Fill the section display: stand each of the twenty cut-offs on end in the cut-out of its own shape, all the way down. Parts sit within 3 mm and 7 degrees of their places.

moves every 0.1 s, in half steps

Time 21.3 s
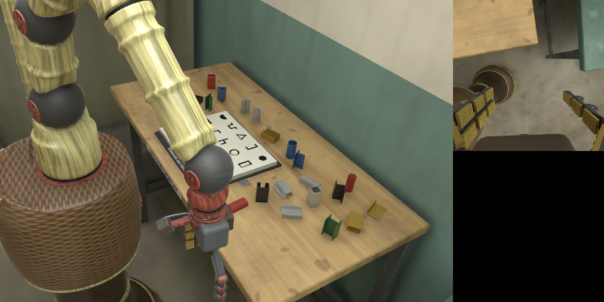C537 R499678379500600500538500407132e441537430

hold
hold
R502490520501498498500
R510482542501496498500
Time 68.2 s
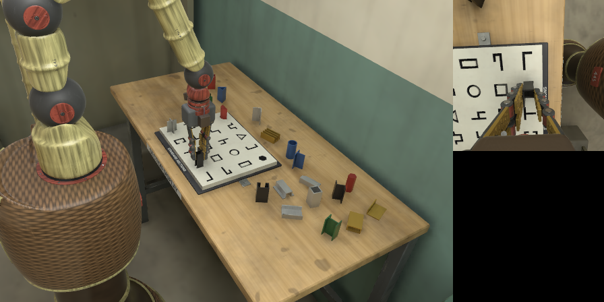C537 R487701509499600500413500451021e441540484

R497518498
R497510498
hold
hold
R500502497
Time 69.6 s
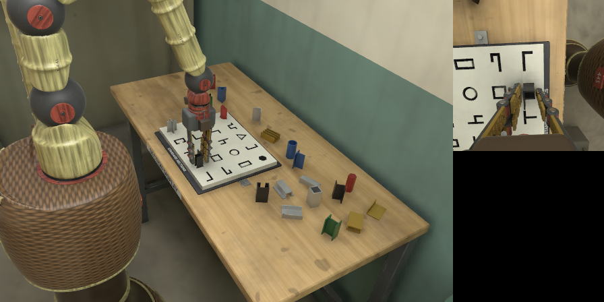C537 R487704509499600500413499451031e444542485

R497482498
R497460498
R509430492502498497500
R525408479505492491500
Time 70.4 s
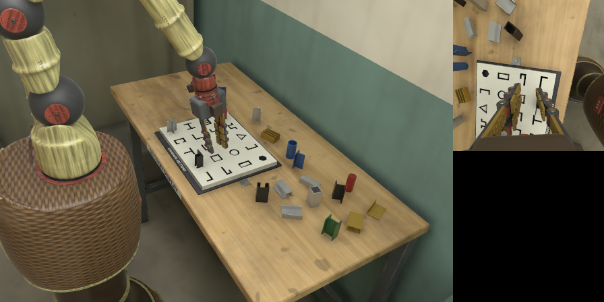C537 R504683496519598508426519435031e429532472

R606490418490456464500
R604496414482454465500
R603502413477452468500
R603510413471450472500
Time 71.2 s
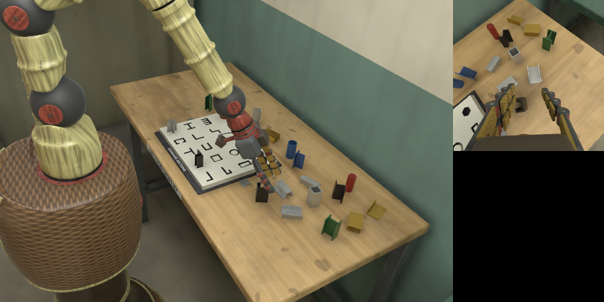C537 R542692466547588499486507401056e445544465

R537568463481482492500
R526552480489490494500
R516532492
hold
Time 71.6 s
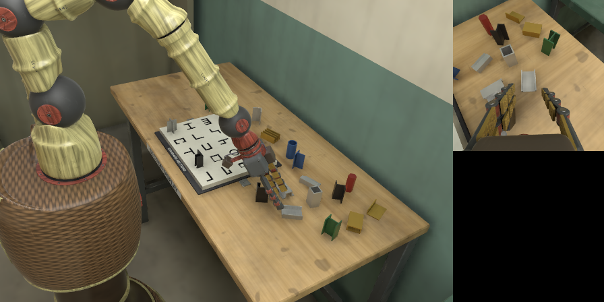C537 R547702463549587497492501400056e447559464

R501504498
R498496499
hold
R500498500
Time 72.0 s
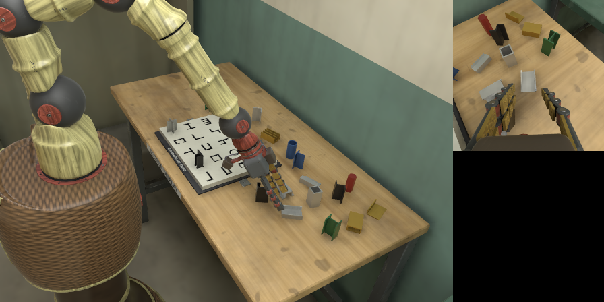C537 R548702463550587497492501400056e446560464

R508512499
R520524498498500499500
R525536497
R522536497498500499460
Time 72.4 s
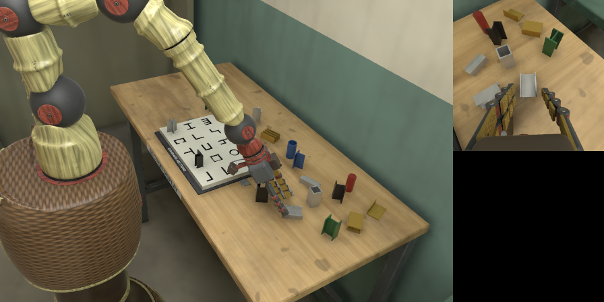C537 R552708462550587496492500400056e449566464

R515528497500500500460
R510518497500500500460
hold
R500500500500500500460
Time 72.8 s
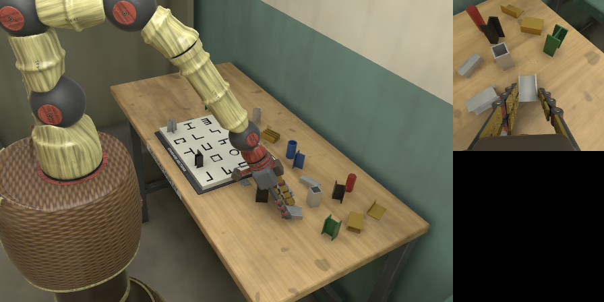C537 R554712462549587496492500400040e452570464

R497496500500500500466
R497496500500500500490
R497498500500500500490
R499496502501500498490
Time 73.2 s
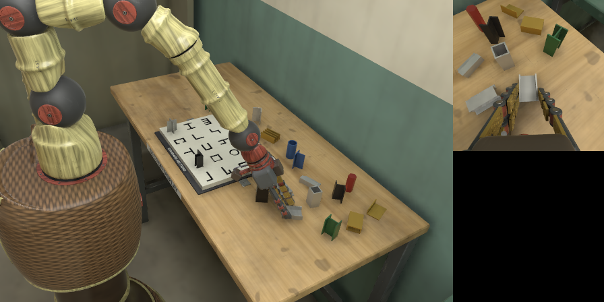C537 R554712462549587496492500400039e452570464

R499486502
R497476500
R498460499
R498450499
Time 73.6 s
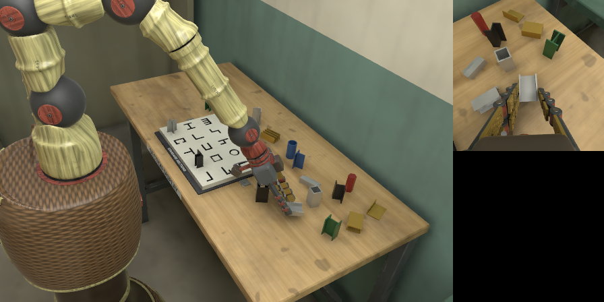C537 R554707462550586497492501400039e452567464

R498446499
R497456500
R497472500
hold
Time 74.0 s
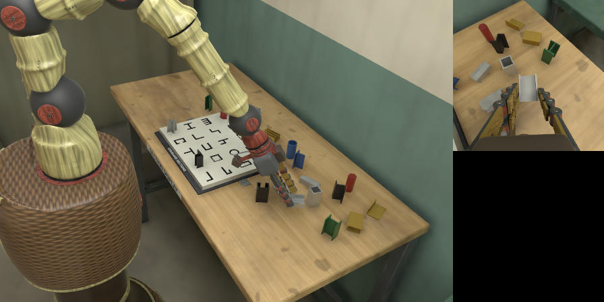C537 R554700462550587497492500400039e451559464

hold
hold
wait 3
R499496502
hold
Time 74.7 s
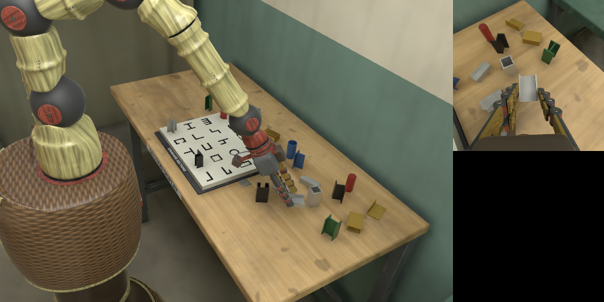C537 R554700462550587497492500400039e451559464

hold
R497496500
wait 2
R494482511493492502500
R493468525485482506500
R490456548473466512500
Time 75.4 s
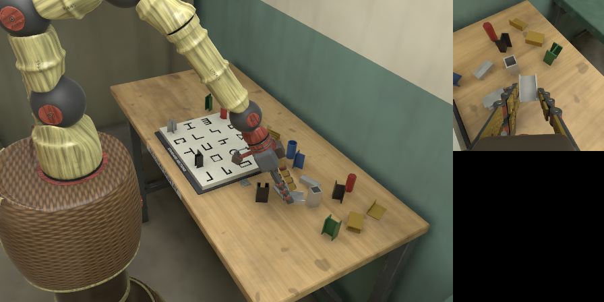C537 R553698464549587496496498400039e449558465

R485456567463452517500
R482458580457442519500
R480462586454440522500
R479468588451440523500
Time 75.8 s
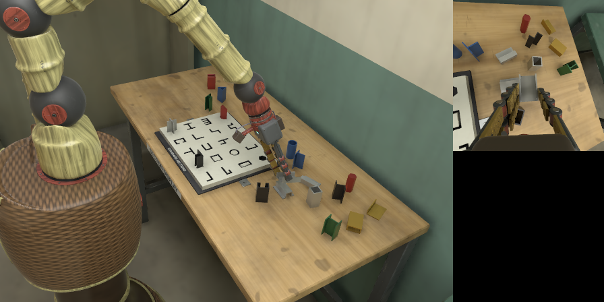C537 R551690477542590488530474408039e448553473

R479474588451440523500
R474484587451440523500
R473490586450442524500
R473494586450444524500
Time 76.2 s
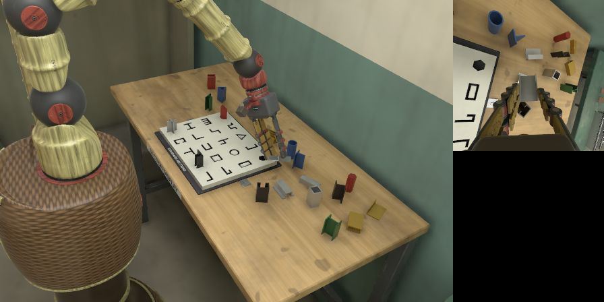C537 R545686497535589471571454447039e450552485

R473498586449446526500
R471502584447448524500
R469504583444448525500
R467506583443452526500
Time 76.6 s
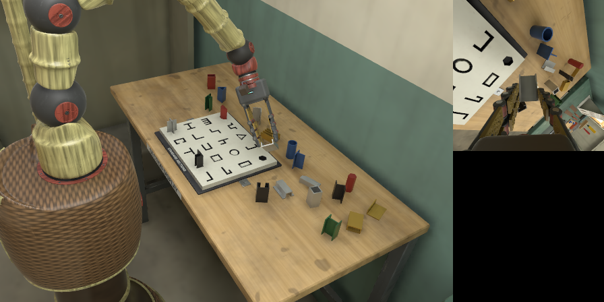C537 R540687514534580451591458494039e454558502

R467508583442454528500
R465512582440456527500
R465514579440460524500
R465518569445466520500
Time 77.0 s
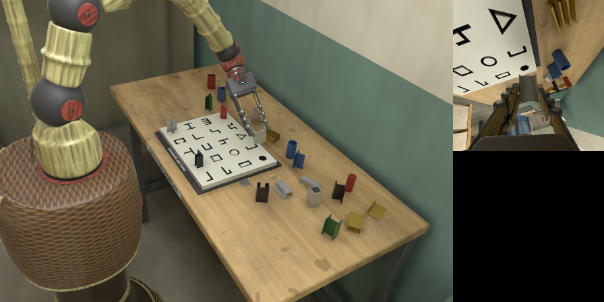C537 R533689532539563432592482536039e456570522

R471524559453474517500
R482530532471484510500
R491534511
R498526496499498502500
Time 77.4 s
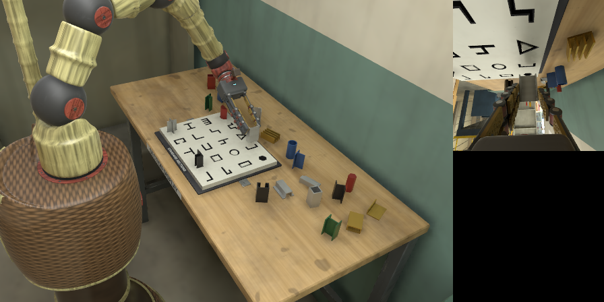C537 R529694540543550425587499549039e456582534

R499514494
hold
hold
hold
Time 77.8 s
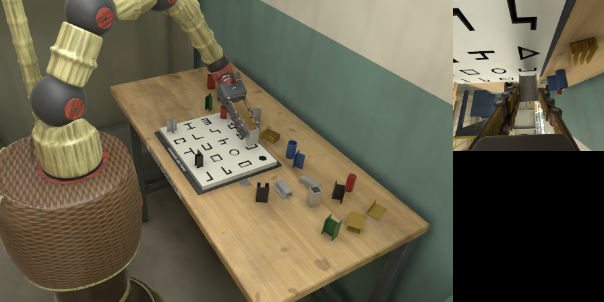C537 R529698540543550425587500550039e456584535

hold
R500498497
R499498494
hold
R499496494
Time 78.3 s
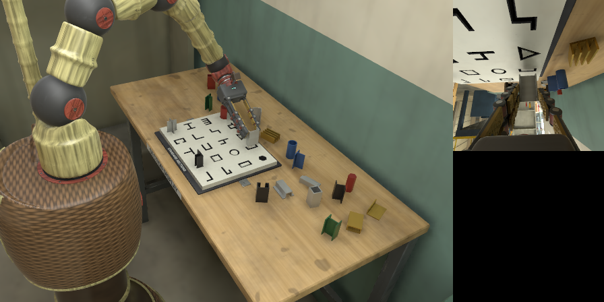C537 R529698540543550425587500550039e457584535

R500496497
hold
hold
R500500497500500497500
R500504497
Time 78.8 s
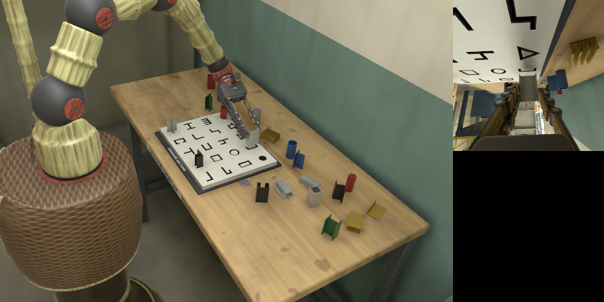C537 R529698540543550425587499550039e457584535

R497510498
R498514499
R498518496
R500518497
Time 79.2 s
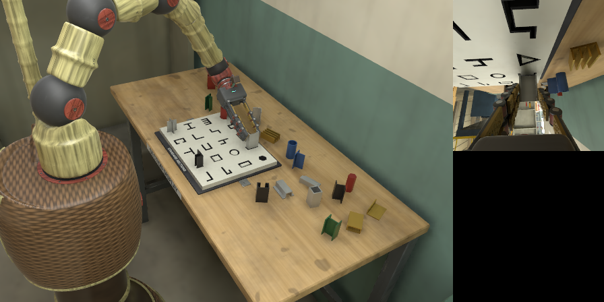C537 R529701540544549425587499549039e457586536

R500518497
R500518497
R500512497
hold
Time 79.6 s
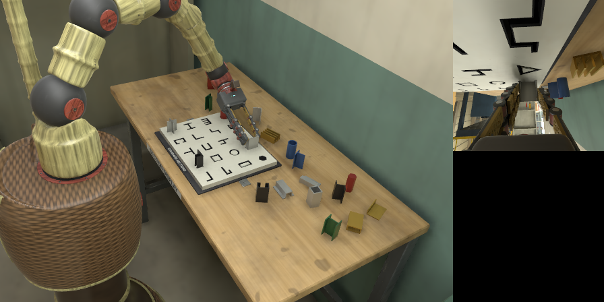C537 R529705540543549425587499549039e458589537

hold
R500500497
R500502497
hold
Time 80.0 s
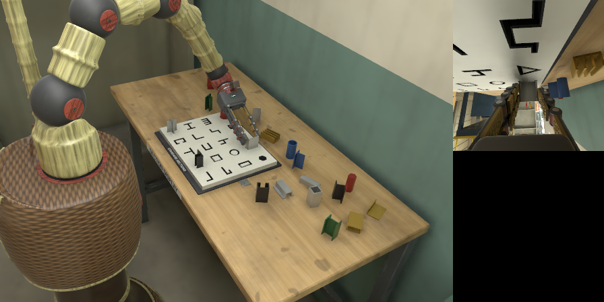C537 R529705540544549424587499549039e458590537

hold
R500502497503500500510
hold
hold
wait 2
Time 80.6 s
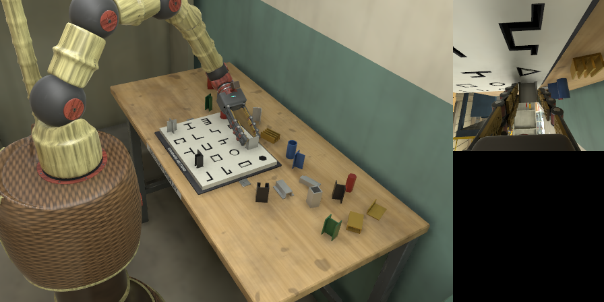C537 R529706540543549425587499549045e458590537

hold
hold
hold
R491488508
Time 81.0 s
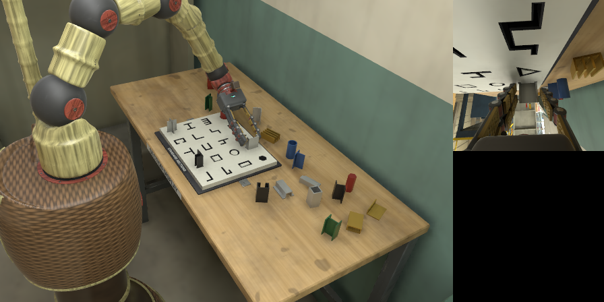C537 R529706540544549425587499549049e458589537

R482478526
R482454529502500501500
R493426512506502505500
R517416470514504508491
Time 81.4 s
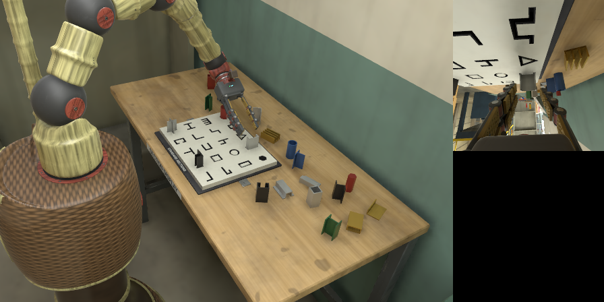C537 R527696544542552426587499549049e455584537

R544434420520504511500
R558464383523506513500
R564482372524506514500
R561496375524506514500
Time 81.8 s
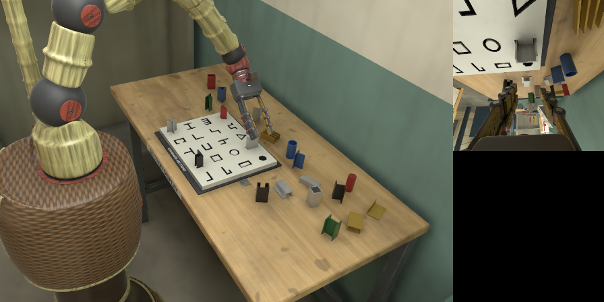C537 R539689522534567434589499546044e459568519

R556508376523504513500
R546526388521504512500
R534546409517502508500
R524556438511502506500
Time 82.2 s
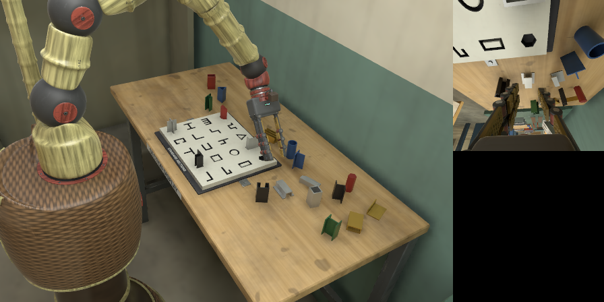C537 R548696502527578443590500543040e466564504

R514550460
R507530478
R502512488
R499500494501500498500
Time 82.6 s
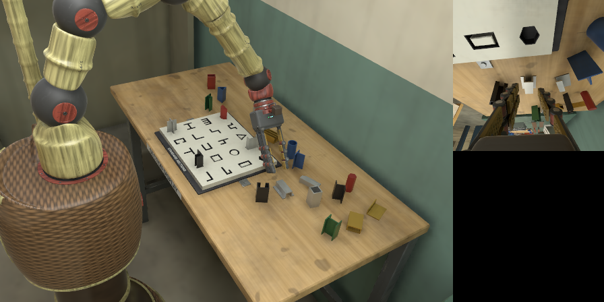C537 R550702498526579444590501543040e470568502

hold
hold
R503512493
R508526483
